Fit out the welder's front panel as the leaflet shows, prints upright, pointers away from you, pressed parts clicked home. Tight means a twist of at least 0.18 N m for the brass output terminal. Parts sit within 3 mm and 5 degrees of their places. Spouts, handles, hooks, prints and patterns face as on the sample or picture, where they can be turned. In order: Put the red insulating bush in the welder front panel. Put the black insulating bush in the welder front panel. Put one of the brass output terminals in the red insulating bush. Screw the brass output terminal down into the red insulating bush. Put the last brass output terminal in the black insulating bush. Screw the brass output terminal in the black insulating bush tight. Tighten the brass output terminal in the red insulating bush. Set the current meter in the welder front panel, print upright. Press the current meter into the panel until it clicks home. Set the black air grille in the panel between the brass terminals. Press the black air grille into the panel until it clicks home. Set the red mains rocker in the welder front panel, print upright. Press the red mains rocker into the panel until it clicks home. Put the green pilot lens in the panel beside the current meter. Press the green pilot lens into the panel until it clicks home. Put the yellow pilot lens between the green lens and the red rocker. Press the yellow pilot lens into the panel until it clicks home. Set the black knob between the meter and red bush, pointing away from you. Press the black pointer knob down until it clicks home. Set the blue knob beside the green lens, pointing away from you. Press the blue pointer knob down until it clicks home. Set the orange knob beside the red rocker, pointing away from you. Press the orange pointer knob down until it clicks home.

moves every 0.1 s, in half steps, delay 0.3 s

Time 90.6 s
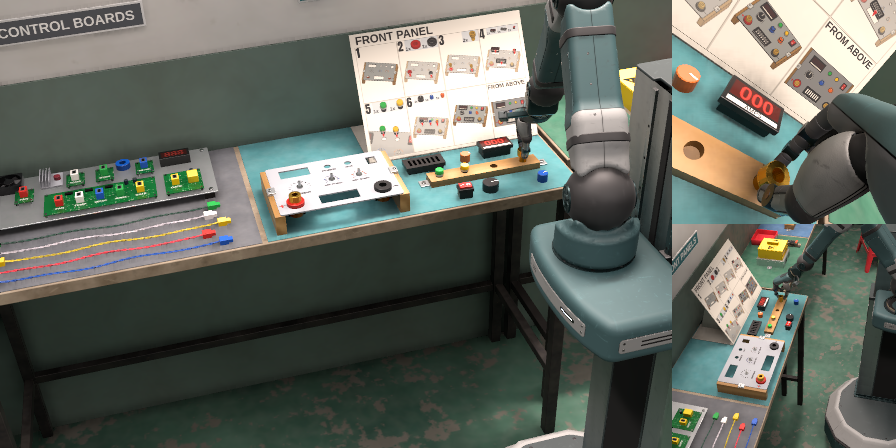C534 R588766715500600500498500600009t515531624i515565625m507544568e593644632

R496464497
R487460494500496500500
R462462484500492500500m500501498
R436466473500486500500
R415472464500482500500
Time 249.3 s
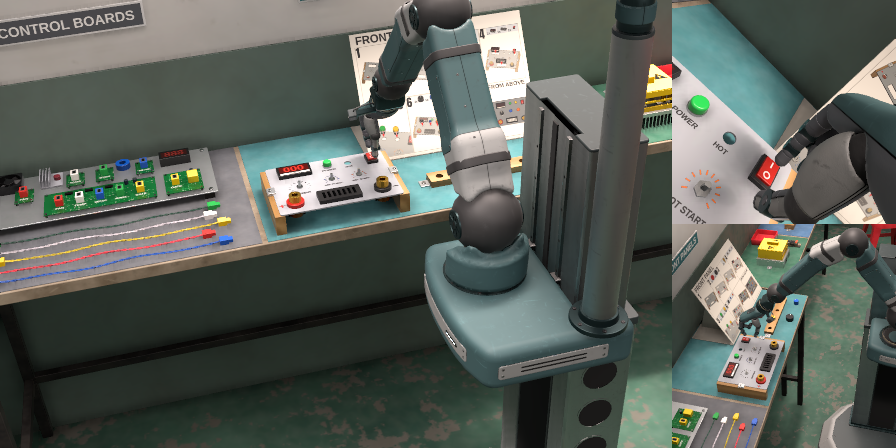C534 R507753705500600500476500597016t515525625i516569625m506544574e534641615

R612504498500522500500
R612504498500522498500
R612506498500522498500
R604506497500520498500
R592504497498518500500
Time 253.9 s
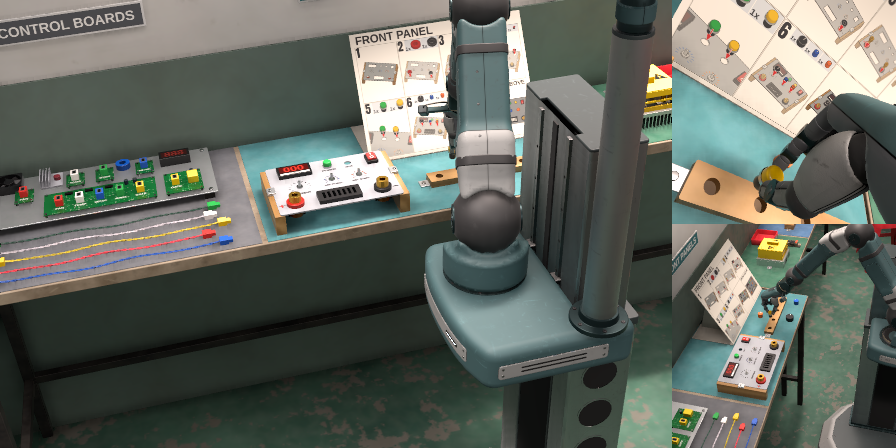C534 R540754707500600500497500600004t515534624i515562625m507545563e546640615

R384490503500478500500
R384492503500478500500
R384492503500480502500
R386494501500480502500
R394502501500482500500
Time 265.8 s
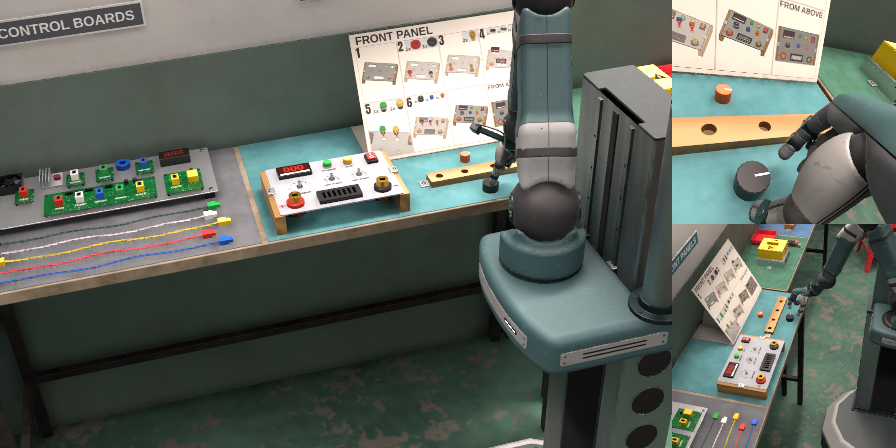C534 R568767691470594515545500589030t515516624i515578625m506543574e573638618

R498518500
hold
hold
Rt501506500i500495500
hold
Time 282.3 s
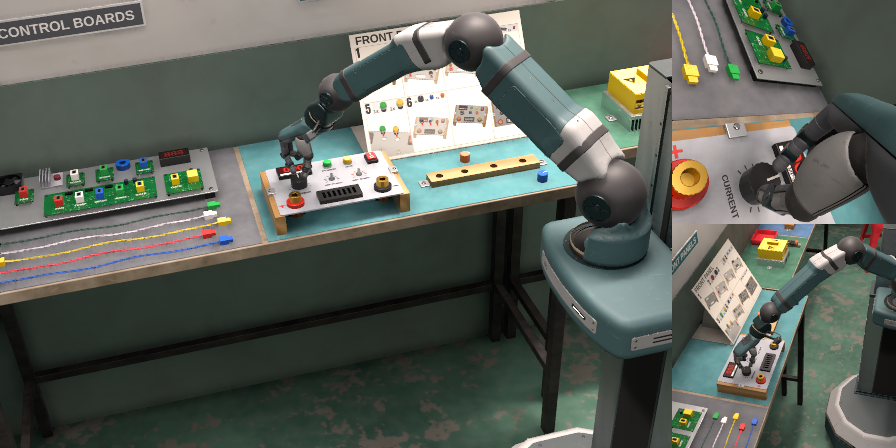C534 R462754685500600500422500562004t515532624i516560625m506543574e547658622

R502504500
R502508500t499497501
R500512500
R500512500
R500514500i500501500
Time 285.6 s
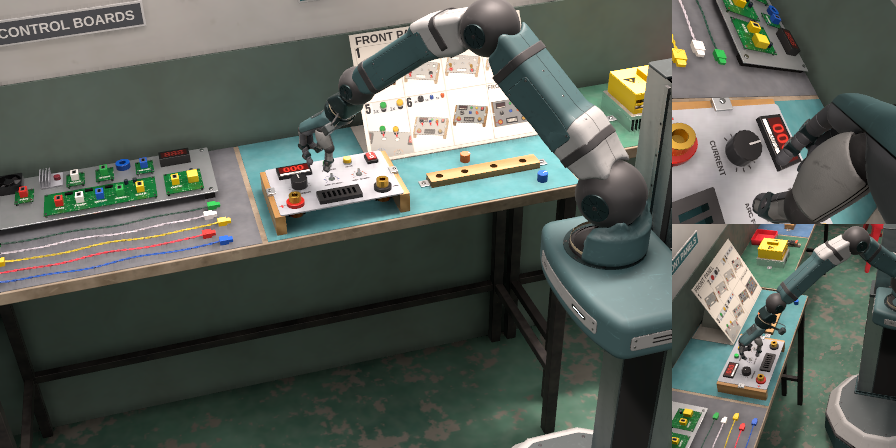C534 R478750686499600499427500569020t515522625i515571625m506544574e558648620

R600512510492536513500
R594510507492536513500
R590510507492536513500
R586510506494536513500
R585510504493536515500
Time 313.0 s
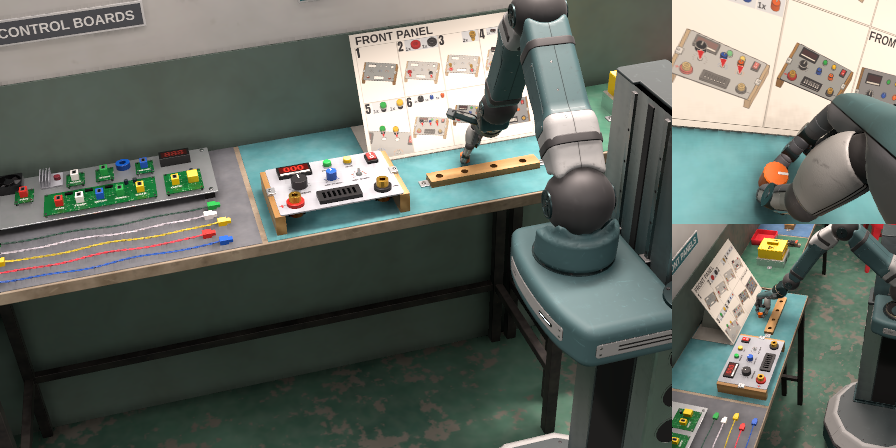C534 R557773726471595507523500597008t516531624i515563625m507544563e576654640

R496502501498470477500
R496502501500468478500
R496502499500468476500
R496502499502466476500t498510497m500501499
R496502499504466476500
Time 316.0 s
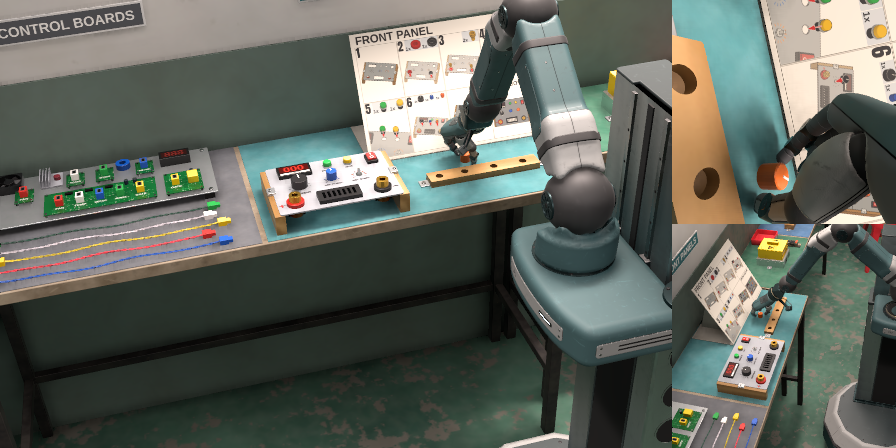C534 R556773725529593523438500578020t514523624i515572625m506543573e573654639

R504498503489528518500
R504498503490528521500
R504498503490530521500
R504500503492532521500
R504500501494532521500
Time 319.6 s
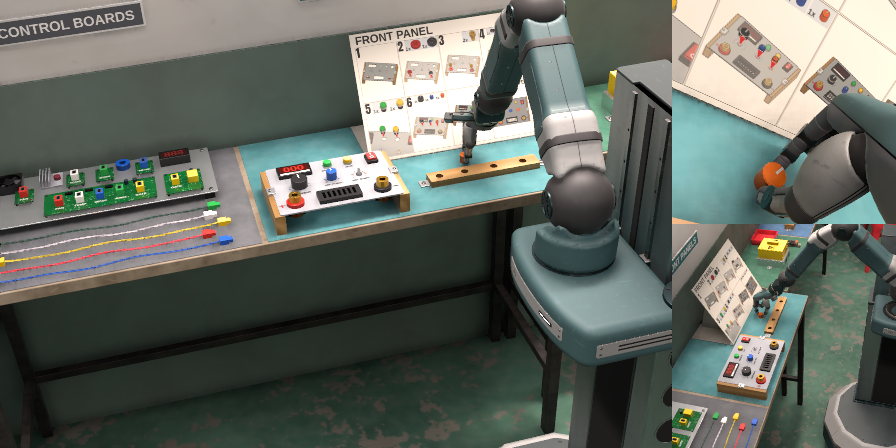C534 R557773726488599500501500600008t516529624i516561625m506544565e576654640

R496502499503470480500m500501499
R496504499505470481500
R496504497505470481500
R496504497505472481500
R496502497507472481500
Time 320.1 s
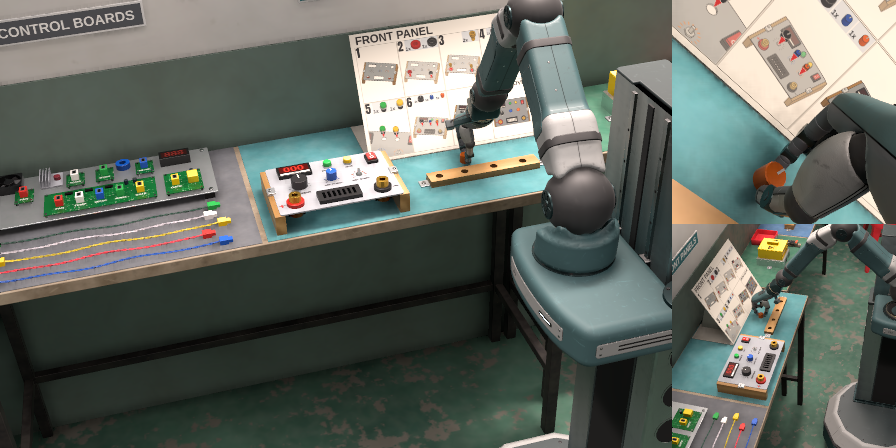C534 R557773726508600503472500596009t516529624i515561625m506545563e575655640

R496502497507472481500
R496504497507476483500
R496504497506482487500
R498504498505488493500
hold
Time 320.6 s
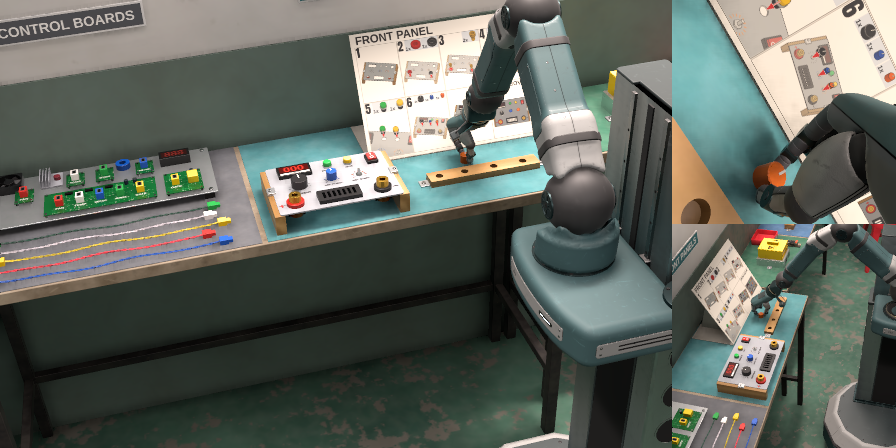C534 R556773726521597511452500588009t516529624i515561625m506545563e573655639

R500502498
hold
Rt499511497i502489497
R496488497t500518495i503483494
R491470494t500520494i503480493
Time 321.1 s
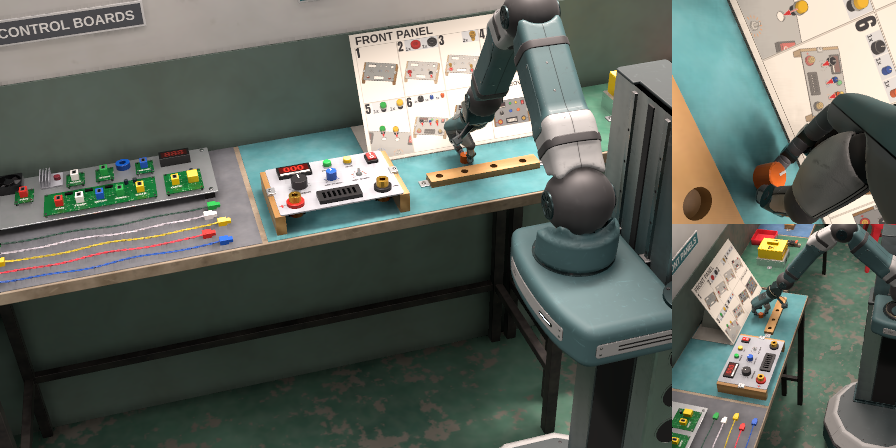C534 R556773726524596515448500585008t516529624i515561625m506545563e573654639

R468454483498496502500t500515496i502484495
R442448470498492502500t500508498i501490497
R419454460495492505500t501508498
R406462456492496511500i502491497
R402470453489502516500t501510498i502490497
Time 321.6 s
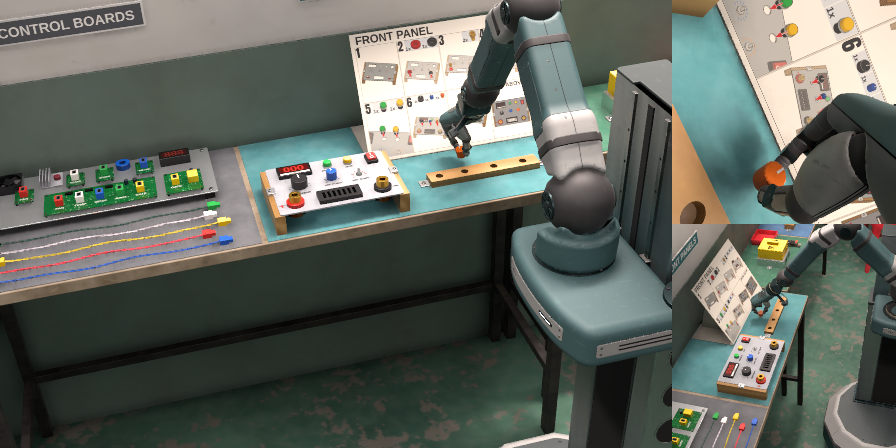C534 R550765722522596515445500583008t515530624i515561625m506545563e572649634

R400474453489508518500t501512497i502488496
R398472453489510520500t501514496i502486496
R398474453489508518500t501516495i502484495
R397474450489504516500t502518494i503482493
R397476450492498513500t502520493i503480492
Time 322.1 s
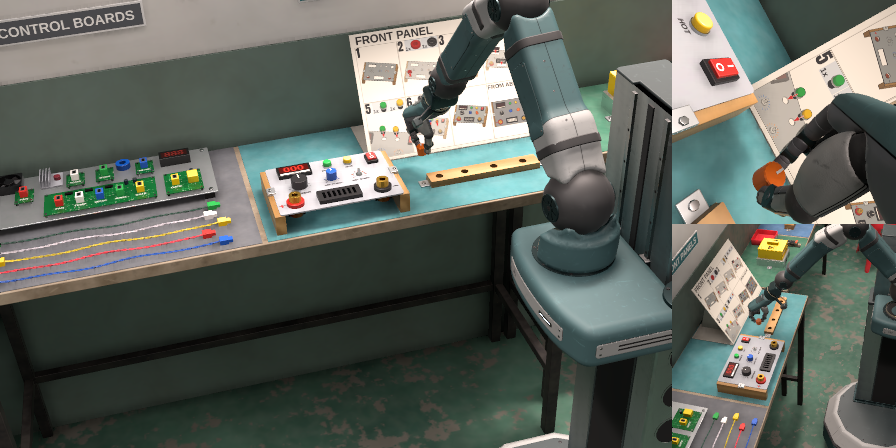C534 R525757710509599506447500585008t515530624i516561625m506545563e564644625

R401482451495492507500
R408492454497486504500
R431508466500488502500
R459522481500492500500t502518494i503482493
R483520491500496500500t502516495i503484494
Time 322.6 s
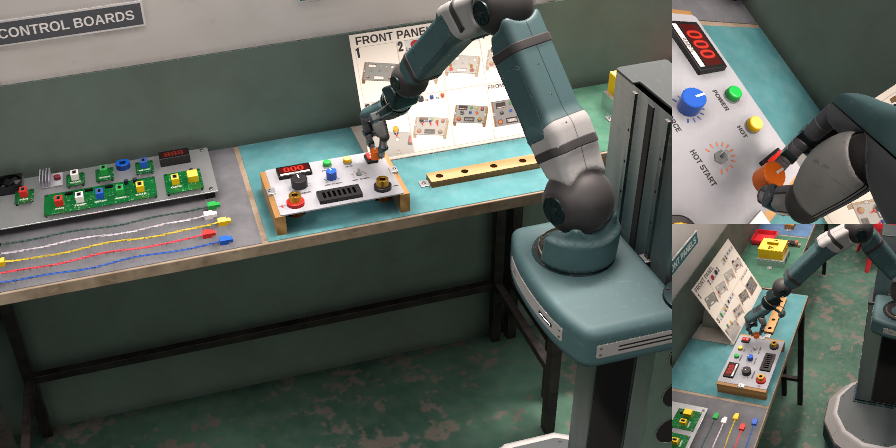C534 R500752698500600500444500583007t515530624i515561625m506545563e557643619

Rt501510497i501490497m500501499
R498502498t501508498i501491498
hold
hold
hold
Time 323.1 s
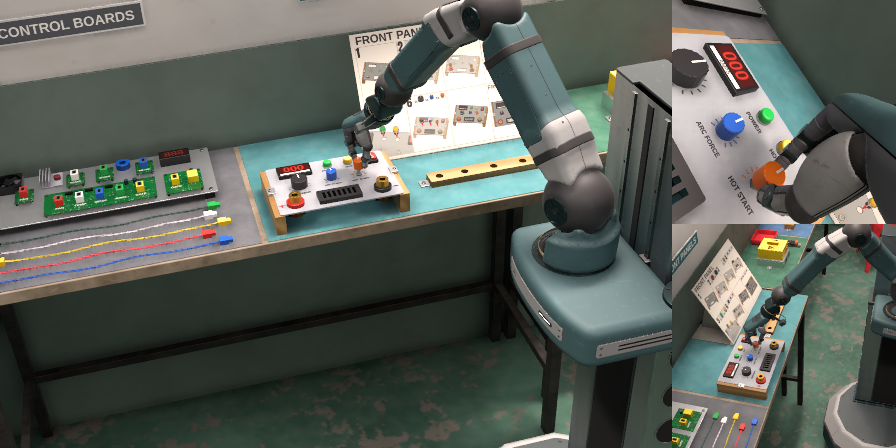C534 R495755695500600500441500581008t515530624i515562626m506546562e554645620

R492484499500498500500
R478472496
R451474490499496504500
R425482486499494506500
R414492484499492506500
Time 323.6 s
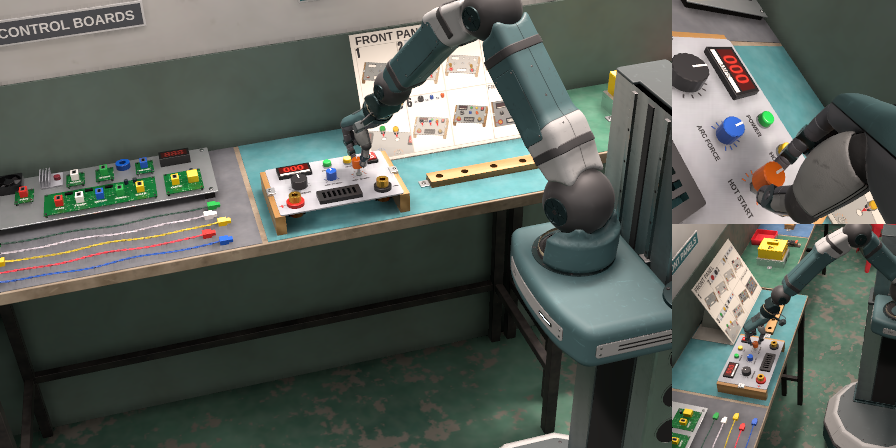C534 R493752695500600500440500580009t515530624i515561626m506546562e554644619

R416498482499492504500
R434498485499492504500t501510497i502490496m500499501
R453498490500494502500t501509498i502491497
R475498494
hold
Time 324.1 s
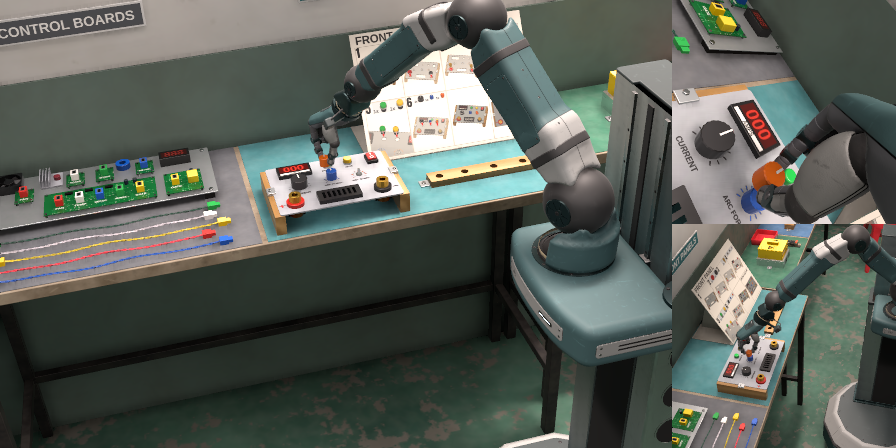C534 R474750691497600499435499576009t515530624i515561626m506545562e546648619

hold
hold
B496500500
B483500500
B468500500
B457500500
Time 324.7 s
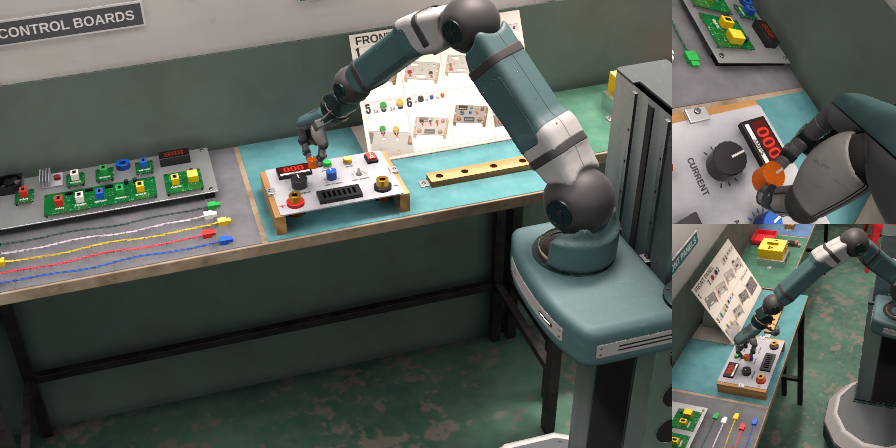C534 R470750690496600499434498575008t515529624i516561625m506545563e545649619

B458500500
B469500501
B485500501
hold
hold
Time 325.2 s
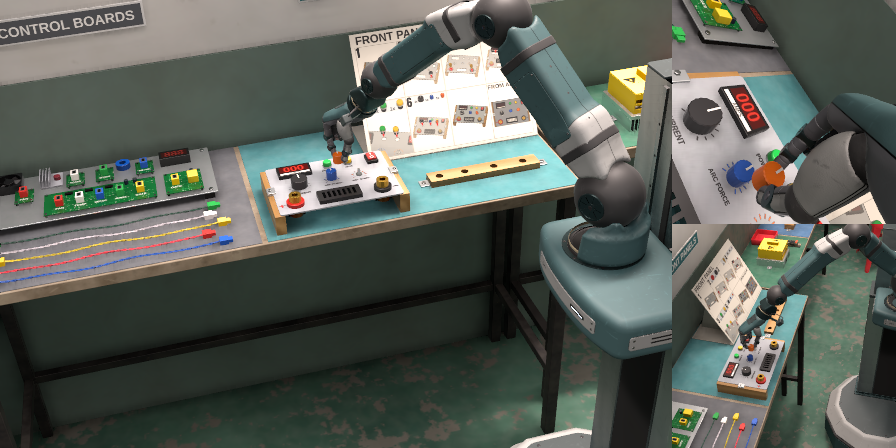C534 R488750695496600499434498575008t515529624i516561625m506545563e563649623

hold
hold
hold
hold
R515508505502500498500
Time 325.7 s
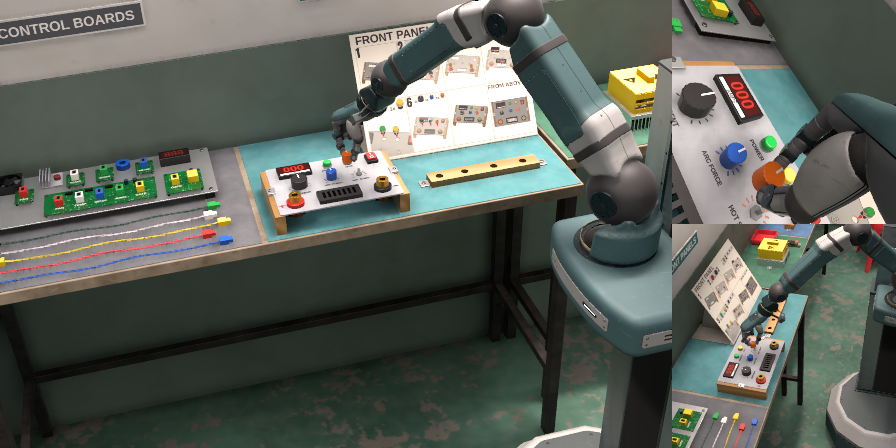C534 R489750695496600499434498575008t515529624i516561625m506545563e564649623

R527516507
R529522507502502498500t502509497
R521524506
R512518504
hold
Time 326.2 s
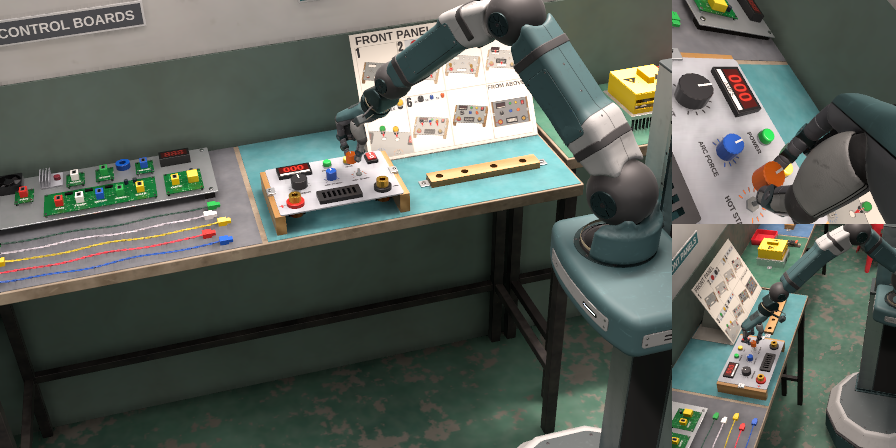C534 R493752696497600500434498575008t515529624i516561625m506545563e565649624

hold
hold
R500502500502498498500
R500504500504494499500
hold
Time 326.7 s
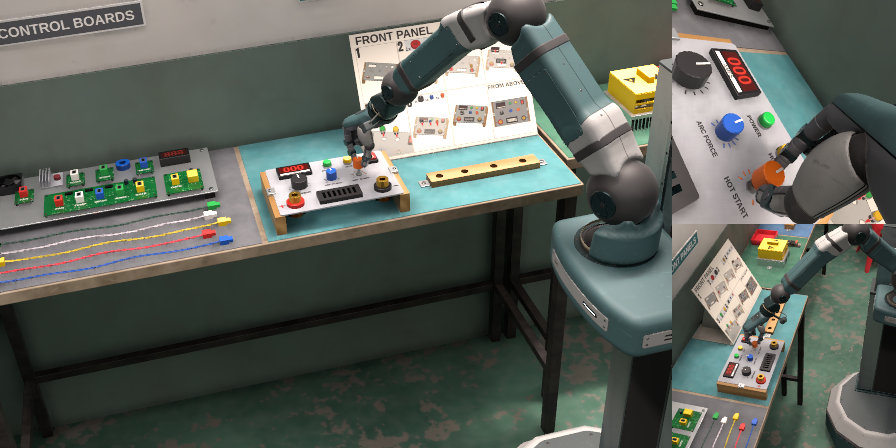C534 R495755696497600500435498576008t516530624i516561625m506545563e565649625

hold
hold
R502502498
hold
R500504500
R500504500
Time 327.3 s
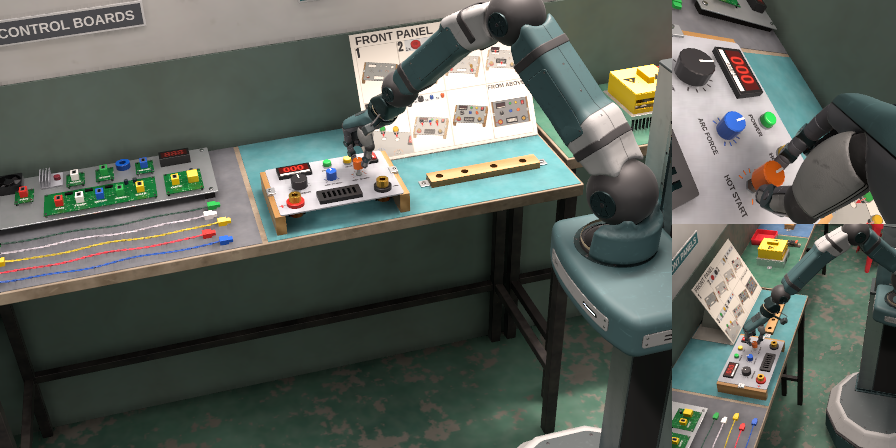C534 R495756696498600502433497574008t516530624i516561625m506545563e565649625

R500506500
R500508500
R500510500
R500512500
R500510498t501509498i501491497
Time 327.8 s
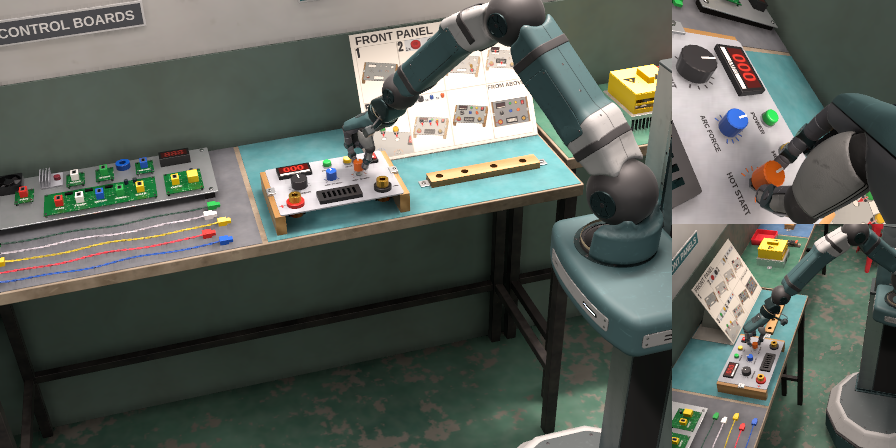C534 R495757696498600502433497574008t516530624i516561625m506545563e564650625

hold
hold
hold
hold
Rt500506499i501493498
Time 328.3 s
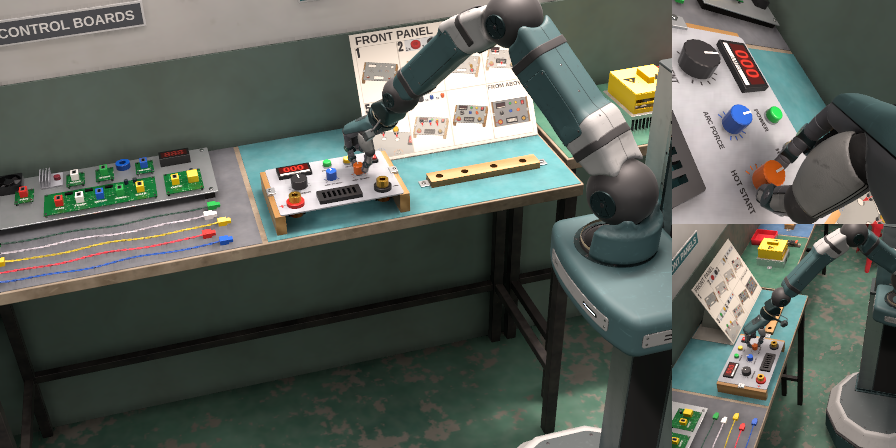C534 R495759696498600502433497574008t516530624i516562625m506545563e564651626

Rt500502500i500497500
Rt500499500i500501500
Rt500497500i500503500
Rt500495500i500505500
Rt500494500i500507499m500499505
Rt500497500i500505499m500499506
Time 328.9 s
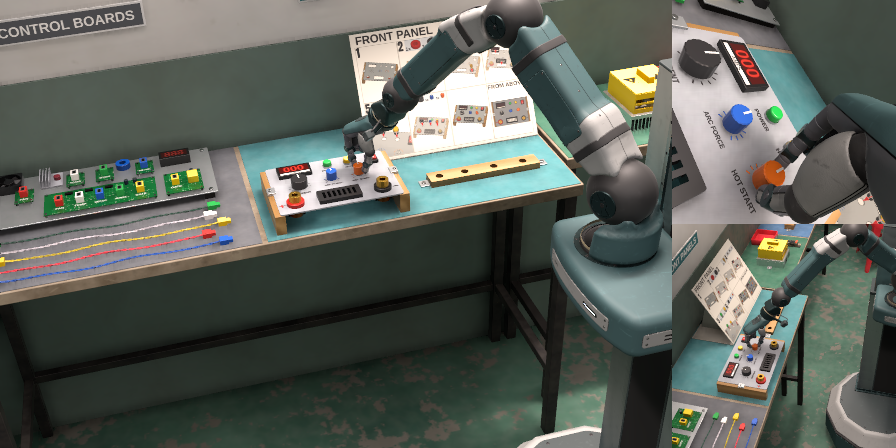C534 R495759696498600502433497574010t516529624i515564626m506545563e564651626

Rt499499500i500502500m500500507
R500498500m500500506
R500488500m500500505
R500478500t500505500i500495500m500500504
R498476498498500498500
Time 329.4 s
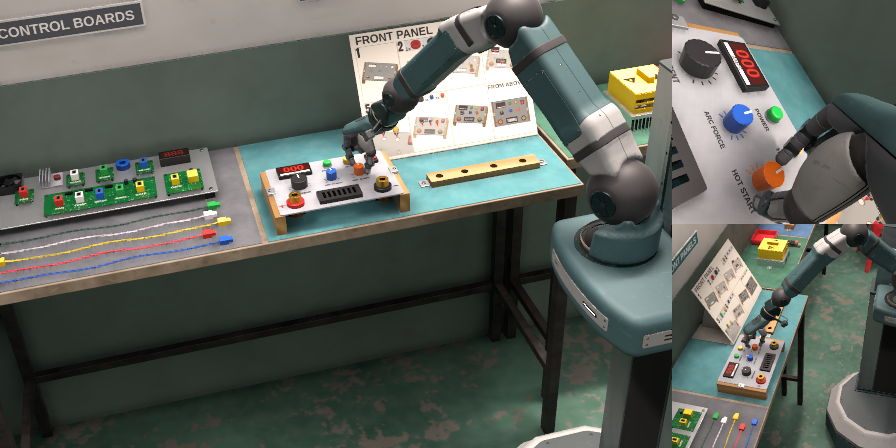C534 R495759696498600502433497574018t516524624i515570625m506544571e564651626

R497478495495498495500i500494500
Rt500503500
Rt500504499i500495498m500500499
Rt500502500i500499500m499500500
R500500498t500503499i501495499m500500499
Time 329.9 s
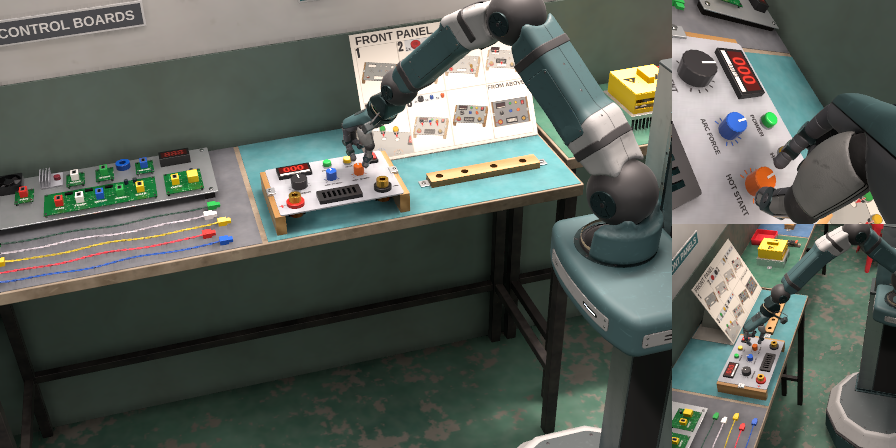C534 R495754695500600500432500574011t516528624i516565626m507544574e565649624

Rt499502501i500498501m500500501
Rt499502501i500497501
Rt500502501i500497501
Rt500505500
Rt501508498i501491497m500500499
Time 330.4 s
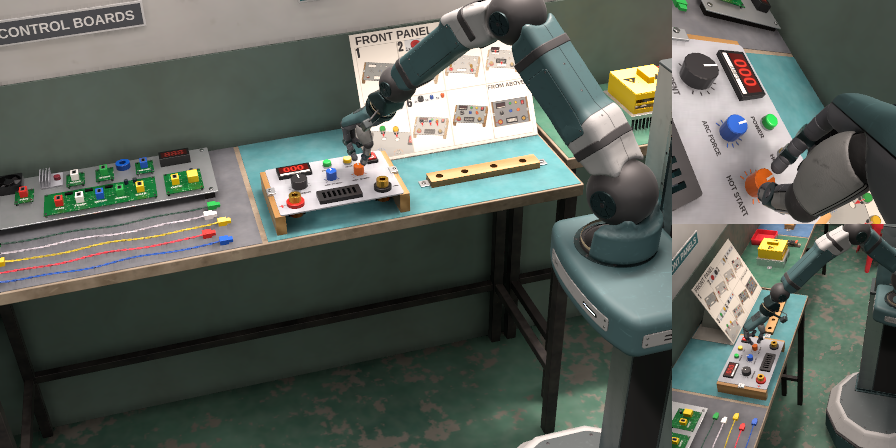C534 R495754695500600500432500574004t515532624i516560626m506544575e565649624

R500502500t500503500i500499500
R500508500i500501500
R500512500
R500514500
R500514500
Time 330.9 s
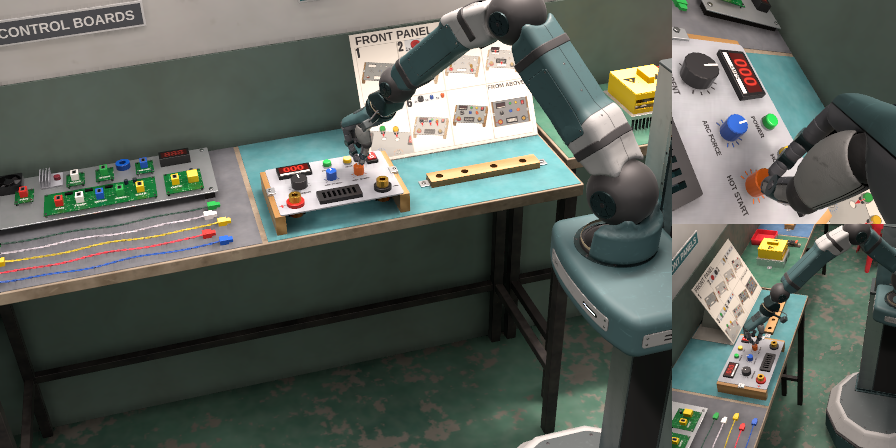C534 R495755695500600500432500574000t515537624i516556625m506544574e565649624

R502518500
R502522500
R502526498i499503501
R503532496
R505536497i499505502
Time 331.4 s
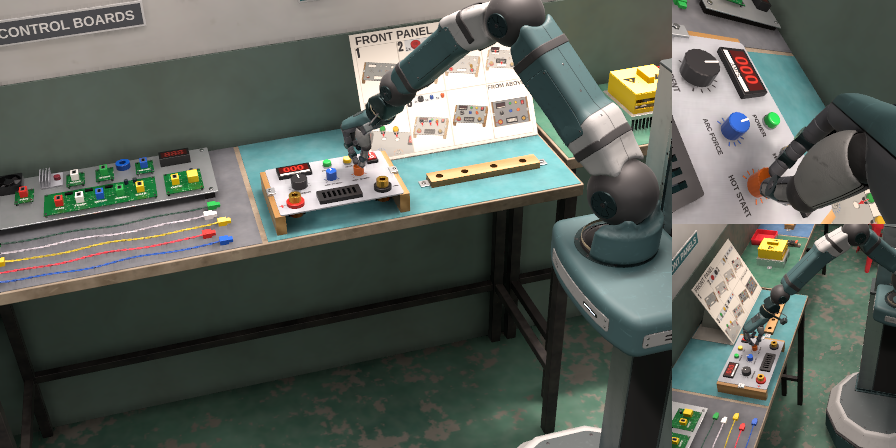C534 R494756696499600501432499574000t515537625i517554624m506544574e564650625

R505540497i499506502
hold
Rt500501499i499508502
Ri498508503
Ri498509503
R505532497t500503499i499507502
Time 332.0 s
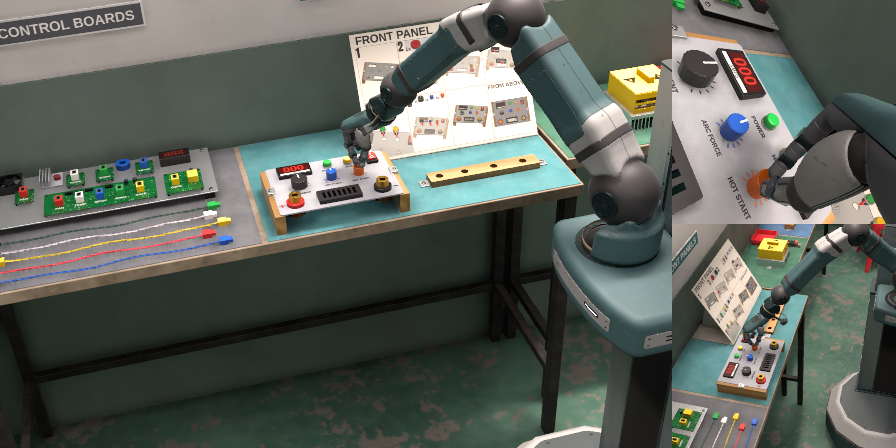C534 R494756696498600502432497574000t515537624i517552624m506544574e564650625

R505522497t501509498i501498499m500500498
R505510497t501508498i500499499m500500499
R505500497t500502499i499502500
R503492496t500496500i499505501m500500501
R502484500t500493501i499507501
R500482502t500485501i499514501m500500501
Rt500487500i499513500
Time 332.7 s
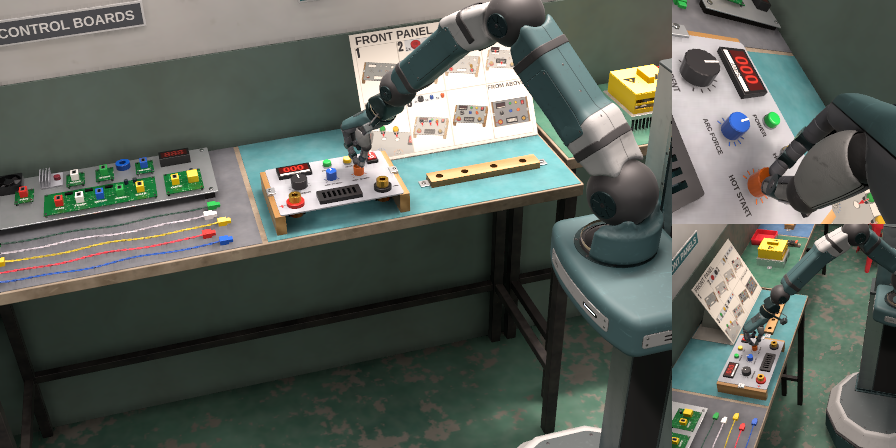C534 R495755695500600500432500574000t515539623i516555624m506544573e565649625

hold
Ri500504500
Rt500498500
hold
hold
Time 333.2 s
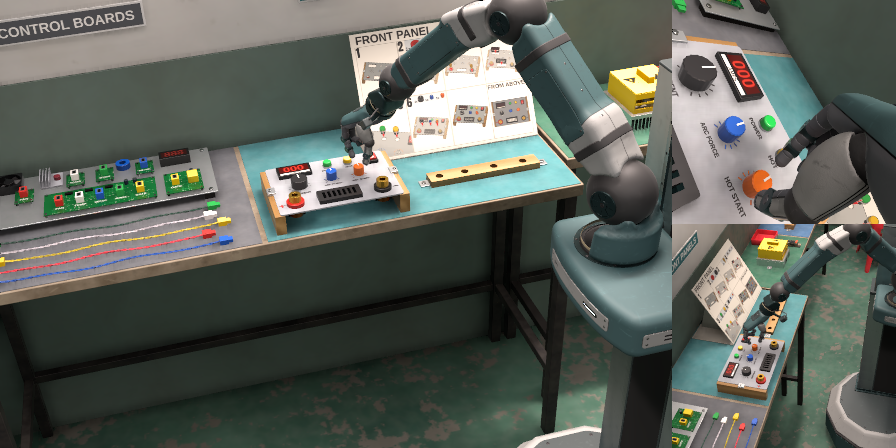C534 R495753695500600500432500574018t515524624i515570625m506544574e565649624

hold
R503484494t500488500i500513500
R507466485t500482500i500519500
R516450462500498500500
R524446439500496500500
R531446420500494500500i500502500
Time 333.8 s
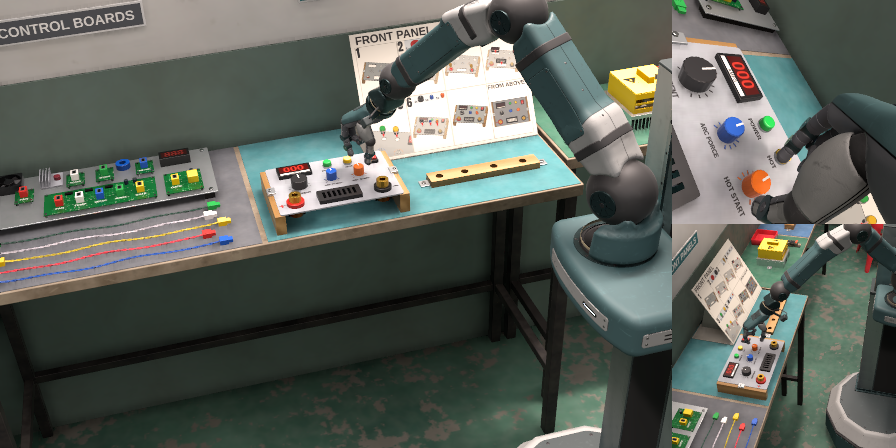C534 R495750694500600500432500574035t515513624i515582625m506544574e567646622

R535450411500492500500
R535454412500492500500
R531460422498494500500
R524470439498494498500
R515480458
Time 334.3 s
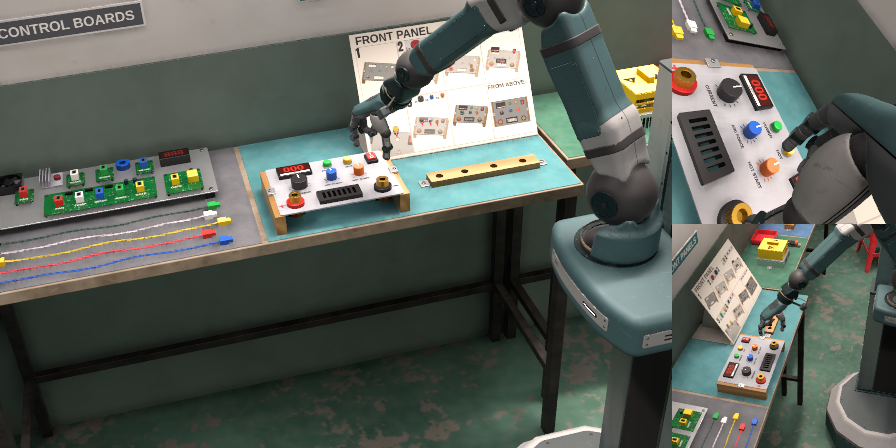C534 R504735673499600501428499569047t515504624i515589625m506544574e579634606

R506490479
R501498492498500500500
hold
hold
hold
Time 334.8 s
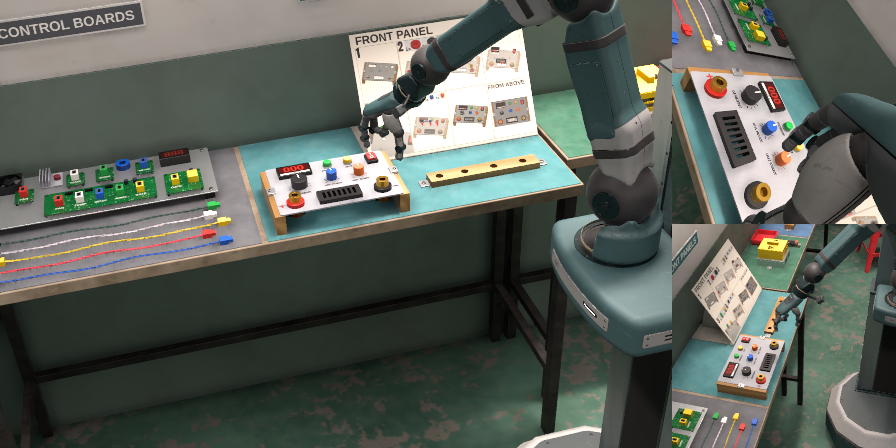C534 R507732665500600500426500568047t515504624i515589625m506544574e585630599

hold
hold
hold
hold
hold
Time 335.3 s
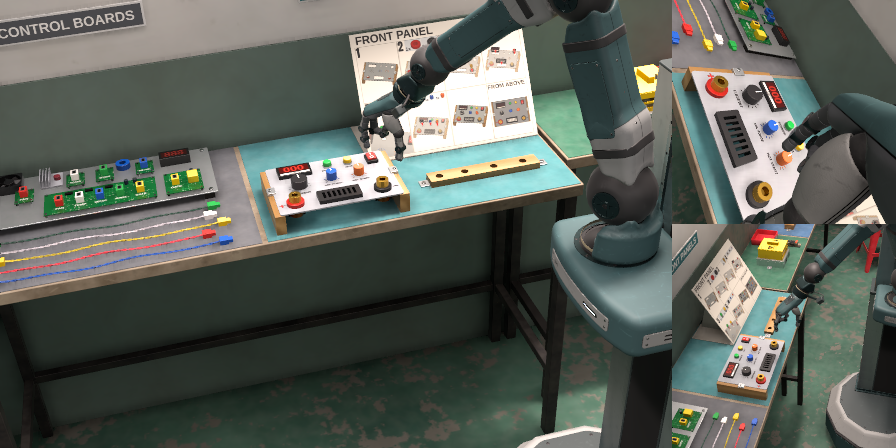C534 R507732665500600500426500568047t515504624i515589625m506544574e585630599

hold
hold
hold
hold
hold
